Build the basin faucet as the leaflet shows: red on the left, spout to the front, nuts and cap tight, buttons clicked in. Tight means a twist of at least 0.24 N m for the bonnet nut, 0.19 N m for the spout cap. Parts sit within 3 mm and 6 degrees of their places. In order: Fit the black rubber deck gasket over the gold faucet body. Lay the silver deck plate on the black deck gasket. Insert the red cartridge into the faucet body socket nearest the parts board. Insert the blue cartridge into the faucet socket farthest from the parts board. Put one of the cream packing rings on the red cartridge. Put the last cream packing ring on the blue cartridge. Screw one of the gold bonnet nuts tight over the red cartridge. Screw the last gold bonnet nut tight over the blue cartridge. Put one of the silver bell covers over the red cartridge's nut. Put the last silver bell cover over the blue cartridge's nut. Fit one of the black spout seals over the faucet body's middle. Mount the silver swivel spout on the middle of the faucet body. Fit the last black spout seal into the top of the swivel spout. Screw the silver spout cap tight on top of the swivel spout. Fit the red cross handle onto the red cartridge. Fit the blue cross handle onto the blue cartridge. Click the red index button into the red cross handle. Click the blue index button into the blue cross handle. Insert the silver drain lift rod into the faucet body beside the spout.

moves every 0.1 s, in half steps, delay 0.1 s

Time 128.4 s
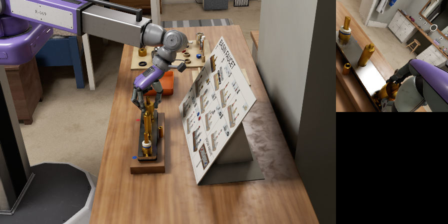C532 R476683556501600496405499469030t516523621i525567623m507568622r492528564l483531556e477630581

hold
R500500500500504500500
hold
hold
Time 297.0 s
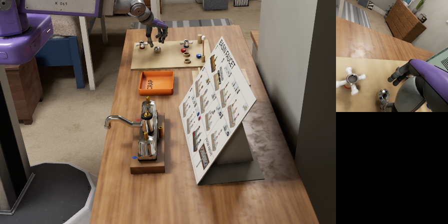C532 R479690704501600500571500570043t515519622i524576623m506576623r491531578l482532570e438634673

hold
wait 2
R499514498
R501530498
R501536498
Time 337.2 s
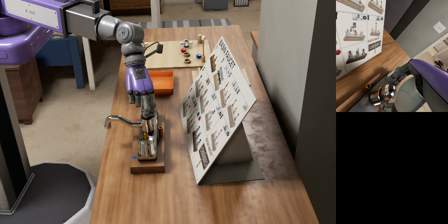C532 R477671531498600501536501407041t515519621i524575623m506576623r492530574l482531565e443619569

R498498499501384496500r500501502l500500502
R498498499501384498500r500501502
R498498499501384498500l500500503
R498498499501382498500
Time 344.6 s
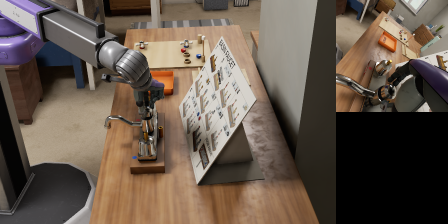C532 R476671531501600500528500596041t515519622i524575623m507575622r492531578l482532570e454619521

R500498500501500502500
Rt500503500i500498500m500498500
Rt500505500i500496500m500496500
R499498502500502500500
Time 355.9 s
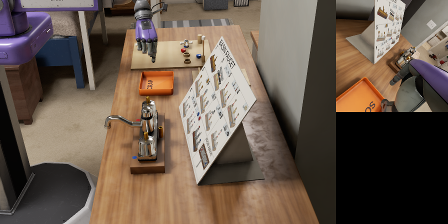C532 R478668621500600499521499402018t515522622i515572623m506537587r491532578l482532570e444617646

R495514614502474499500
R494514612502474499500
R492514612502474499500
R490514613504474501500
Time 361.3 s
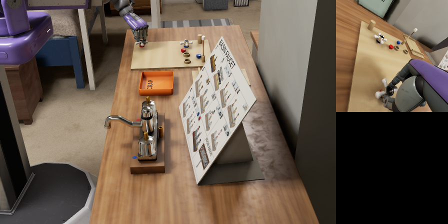C532 R461692715500600500582500443002t515530622i516562622m507532576r492529569l484530559e419636710

R499482498
Rm500500497r500500497
hold
hold
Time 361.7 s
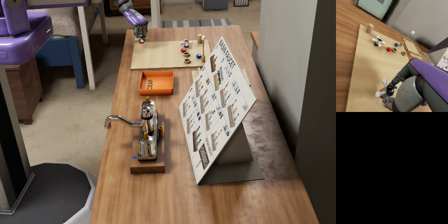C532 R461688715500600500582500443002t515530622i516562622m507532571r492528565l483531557e418633710

R505476488
R513456473
R530450446
R546460420500502500500
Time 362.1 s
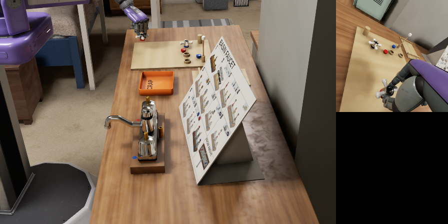C532 R463683712500600500582500443002t515530622i516562622m507532570r492528565l483531557e419629708

R556472405500504500500
R556480403
R557484401499504498500
R557484401499504498500
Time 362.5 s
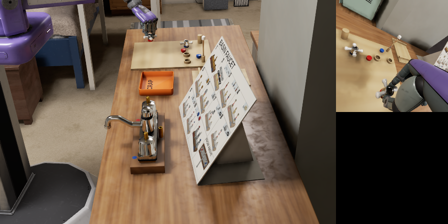C532 R474677693499600500581501442002t515530622i516562622m507532570r492528565l483531557e427624694

R557484401499504498500
R557484399499504498500
R555486399499504498500
R552486398499504498500
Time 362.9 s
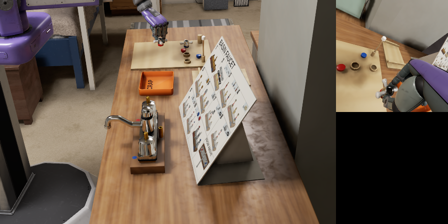C532 R485675673499600501580501440002t515530622i516562622m507532570r492528565l483531557e437622679

R547484395499504498500
R540482393499504498500
R534484393498506499500
R529484390
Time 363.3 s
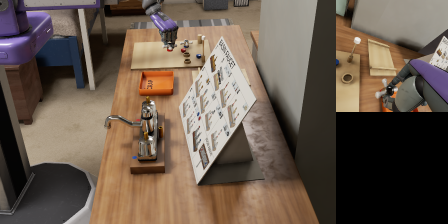C532 R495672652500600501578501438002t515530622i516562622m507532570r492528565l483531557e445620663

R520484386500504500500
R511482387500504500500
R505482384499506498500
R497482387498506499500
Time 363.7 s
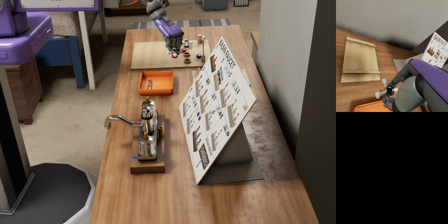C532 R499669630499600501576501435002t515530622i516562622m507532570r492528565l483531557e450617645

R489482387
R481482389498504501500
R473482389500504500500
R466482389499504498500
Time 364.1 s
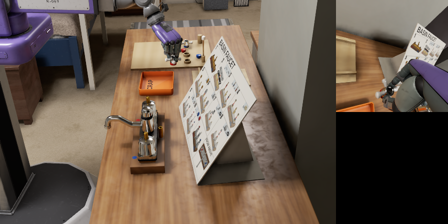C532 R496665607499600501574501433002t515530622i516562622m507532570r492528565l483531557e449615628

R461484393498504499500
R458484396498506501500
R456484396
R456484396500504500500
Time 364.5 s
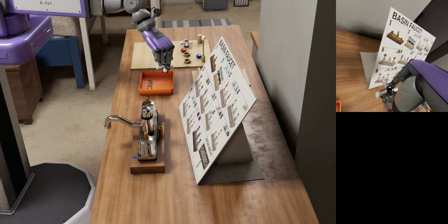C532 R489662586500600501572501431002t515530622i516562622m507532570r492528565l483531557e443612611

R455484394500504500500
R456486396498506501500
R459496406
R464512419498504501500
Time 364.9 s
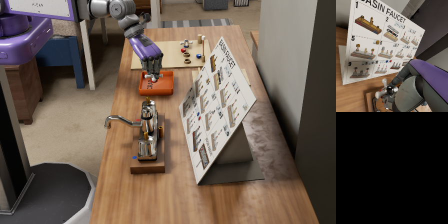C532 R480660565500600501570501429002t515530622i516562622m507532570r492528565l483531557e436610594

R477526448
R489532476
R496522495
hold
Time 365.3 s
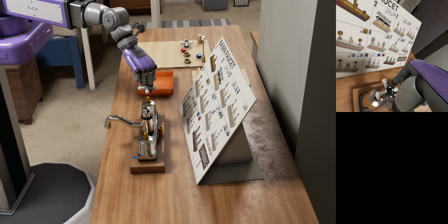C532 R476665555499600501569501428002t515530622i516562622m507532570r492528565l483531557e433613585

hold
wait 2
Rt503517494m500501499r500501498
R499500502
hold
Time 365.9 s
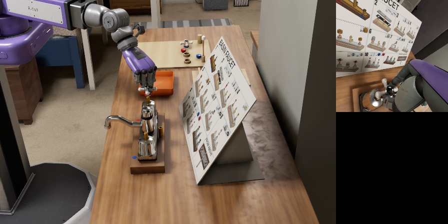C532 R476665555499600500569501428002t515530622i516562622m507532570r492529565l483531557e433614585

hold
hold
R498502499500498500500
R498506499500494500500
R498510499
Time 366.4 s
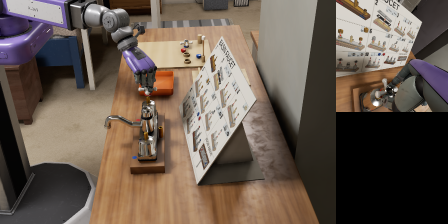C532 R476666556499600500570501428003t516530622i516562622m507533570r492529564l483531557e433615585

R498512501
R500514500
R500512500
hold
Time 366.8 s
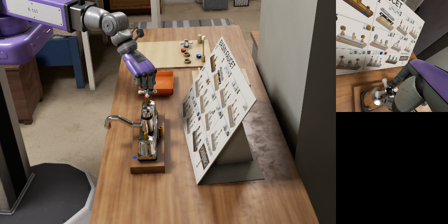C532 R476668555499600500571501430003t516530622i516562622m507533570r492529564l483531557e432617585

hold
R498500501
hold
hold
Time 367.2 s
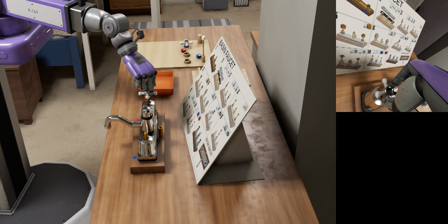C532 R476669555499600500571501430003t516530622i516562622m507533570r492529564l483531557e432618585

hold
R500502500
R500508500
R500510500
R498510501
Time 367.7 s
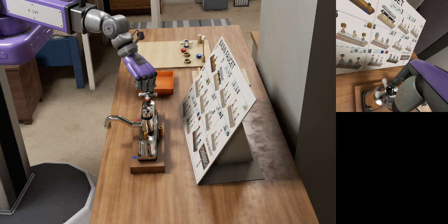C532 R476671555499600500571501430003t516530622i516562622m507533570r492529564l483531557e432618585

R498506501
hold
hold
R500500500500502500500t500508497i501491498r500500499
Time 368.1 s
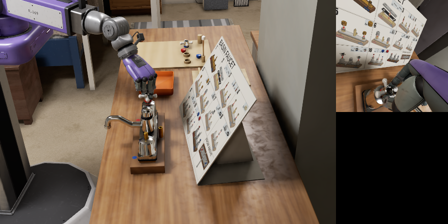C532 R476672555499600500571501430002t516530622i516562622m507533570r492529564l483531557e432620585

Rt500499500i500499500r500500501
Ri500501500r499500500
R500496500500498500500r500500499
R500484500t501500500i500501500r500500499
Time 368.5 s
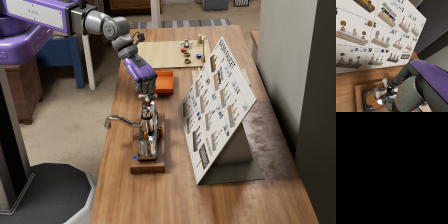C532 R476672556499600500571501429005t516528622i516563622m507533570r492529565l483531557e432620585

R498472501t500499500i500501500
R498468501t500496500i500504500
R498474501i500504500m500500502r500500501l500500501
R499484498i500504500m500500506r500501507l500499505
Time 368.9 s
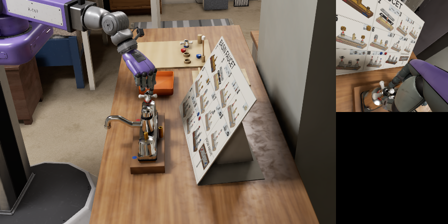C532 R476667556499600500571501430009t516526622i516566623m507533570r492529565l483531557e432616585

Ri499503500m500500509r499501506l500500509
Rt499500500i499503500m500501507l500500506
Rm500501504r499501507l500501505
R498498501m500501503r500500505
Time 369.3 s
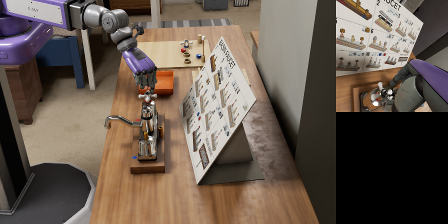C532 R476666555499600500571501430013t515524622i515570623m507533579r491530572l483531564e432615585

R501494510t500498500i500502500m500501503r500501503
R508484529m500501503r500501502l500501505
R516484556m500501503
R526496584500498500500m500501503l500501502
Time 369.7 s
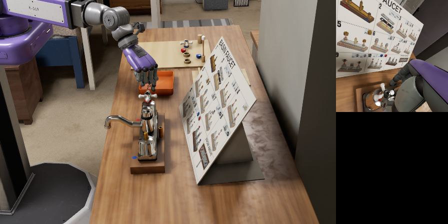C532 R477664559499600500571501430016t515523622i515572623m507534582r491531578l483532569e433614587

R531506601m499501503l500501502
R533512609500496500500m499501503
R531512610m500501502l500500501
R531512610
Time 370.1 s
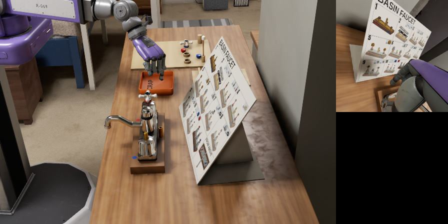C532 R483666579499600500572500431017t515522622i515573623m506535586r491531579l482532570e437614602

R531510610502498499500m500501501
R533510609502496499500
R531512608
R531512608
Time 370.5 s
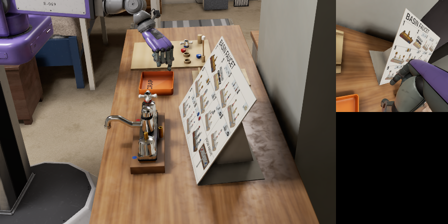C532 R490668601499600499573500432017t515522622i515573623m506536587r491531579l482532570e442616619

R529510608502498499500
R526510607502496499500
R527512609
R525512609
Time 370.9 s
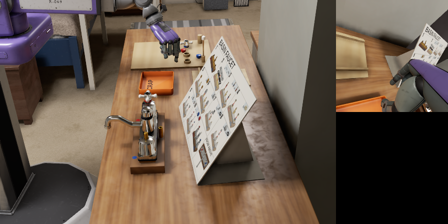C532 R496670624500600500574500433017t515522622i515573623m506536587r491531579l482532570e447618637

R524510607502498499500
R522510608500496500500
R521510610
R521510610502496499500
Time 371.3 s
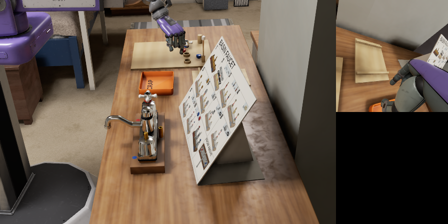C532 R501673646500600499575500434017t515522622i515573623m506536587r491531579l482532570e452621655

R519510611
R518512607
R517512610502498499500
R517512610502496499500
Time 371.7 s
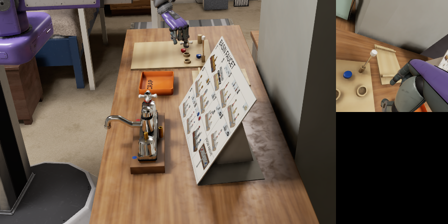C532 R505676669500600499576500435017t515522622i515573623m506536587r491531579l482532570e457623673

R515510610
R514510608
R514510608500498500500
R515510610500496500500
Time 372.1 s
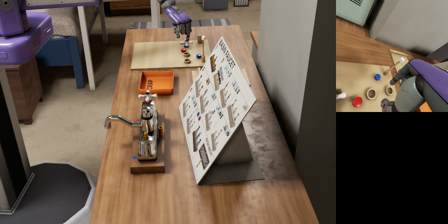C532 R508678691500600499577500436017t515522622i515573623m506536587r491531579l482532570e461625693

R514516602
R514528592
R508536566502498499500
R504540536
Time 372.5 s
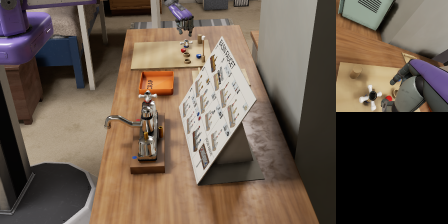C532 R511683712500600499578499438017t515522622i515573623m506536587r491531579l482532570e466629711

R501530510
hold
R497500497
R497498497
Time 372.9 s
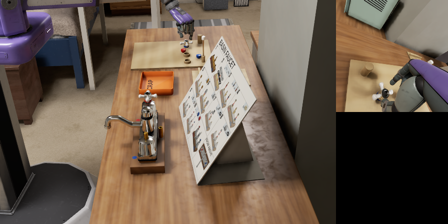C532 R512688715500600499579500438017t515522622i515573623m506536587r491531579l482532570e467634715

hold
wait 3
R499496496
hold
hold
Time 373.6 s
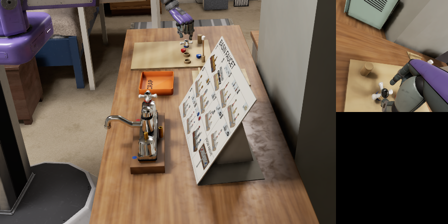C532 R512688714500600499579500438017t515522622i515573623m506536587r491531579l482532570e467634715

hold
R498512499
R498526499
R498532499
R499524498
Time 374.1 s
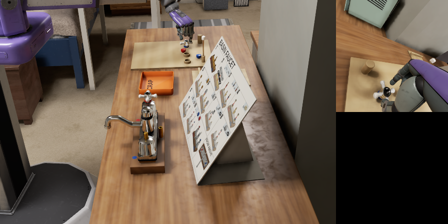C532 R512692714500600499579500438017t515522622i515573623m506536587r491531579l482532570e466636715

R499512498
hold
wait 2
R498498499500502500500t500504500i500499500
Rt500505500i500498500
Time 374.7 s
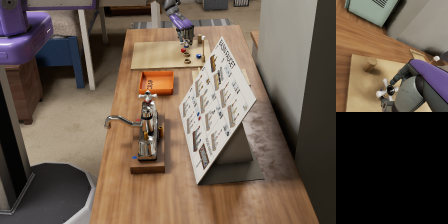C532 R512694714500600499579500438017t515522622i515573623m506536587r491531579l482532570e467639715

Rt500505500i500498500
R499498498502498499500t500504500
Rt500504500i500499500
Rt500504500i500499500
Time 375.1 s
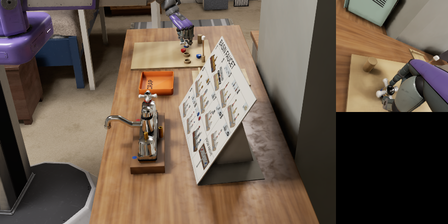C532 R512694714500600500578500438011t515528622i515571623m506536587r491531579l482532570e467639715

Rt500504500i500499500
Rt500504500i500499500
Rt500504500i500498500
Rt500504500
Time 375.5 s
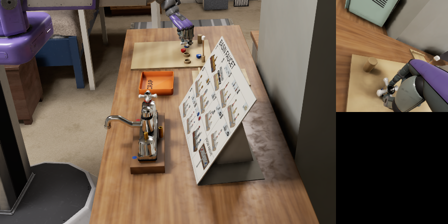C532 R512694714500600500579500438006t515532622i515570623m506536587r491531579l482532570e467639715

Rt500499500
Rt500505498i500497500m500500499r500500498
Rt501511496i501491499m500498496r500499496l501499497
R498496499t501508497i501494499l501499496
R498484499t501508498i501492499m500498496r500499496l502499496
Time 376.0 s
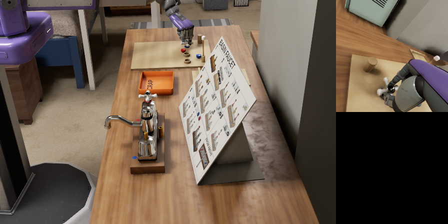C532 R512694714500600500579500438002t515535622i515568623m506535584r491531577l482531568e467639715

R499470498m500498496r500499496l502499496
R499466498t501508498i501491499m500498496r500499496l501499496
R499470498t501510497i501490498m500499496r500499496l501499496
R498480499i501490498m501499496r500499496l501500497
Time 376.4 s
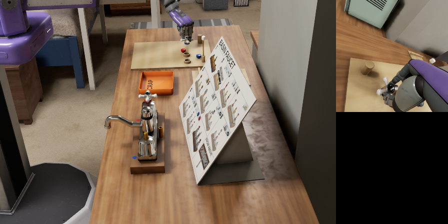C532 R512690714500600500579500438001t515535622i516568623m506533580r492530573l484530563e466636715

Rt501513496i501488498m501499496r500499496l500500497
Rt501515495i502486498m500499496r500499496
Rt501516494i502484497m500499496r500499496l500501498
R499498498t502518493i503483496m500500496r500500496
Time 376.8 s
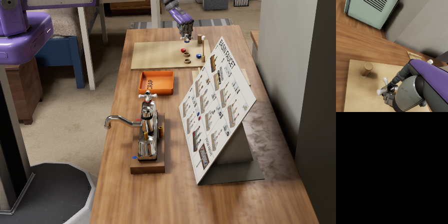C532 R512688714500600500579500438000t515535622i515567623m507532575r492528568l483530559e466634715

R500486492t502519492i502482496r500500496l500501499
R498464478m500501498
R495452452m500501498r500500497
R492454419500502500500
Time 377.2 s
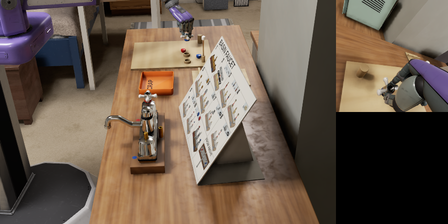C532 R512684712500600500579500438000t515536622i515567623m507532571r492528565l483531557e466632713

R489468395
R488476383500502500500
R488484383
R490486382499502498500
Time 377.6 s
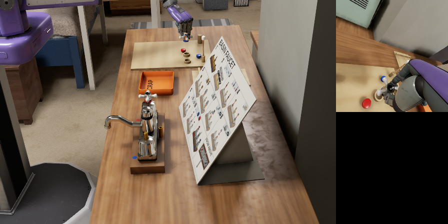C532 R510678691500600501578500437000t515536622i515567623m507533570r492528565l483531557e463625697

R490486382
R487486381500502500500
R488486383
R490486382498502501500
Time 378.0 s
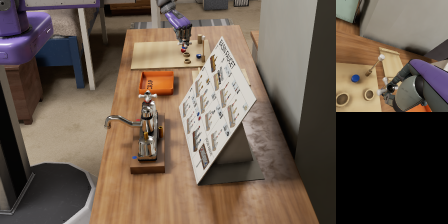C532 R508676668500600501577501437000t515536622i515568623m507533570r492528565l483531557e460623676

R490486382498502499500
R488486383499502498500
R488484383499504498500
R488484383
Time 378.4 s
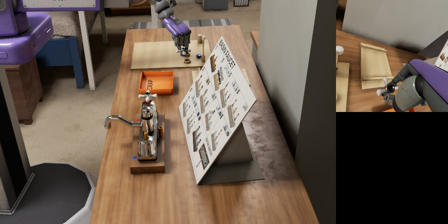C532 R506673644501600501577500436000t515536622i515568623m507533570r492528565l483531557e457621657

R490486382
R490486382
R488486383500502500500
R488486385
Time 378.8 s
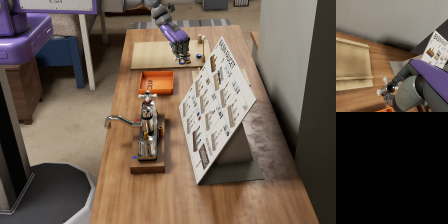C532 R504671621501600501576500435000t515536622i515568623m507533570r492528565l483531557e455619638

R488486383499502498500
R488486383498502499500
R484486384498504499500
R483486382
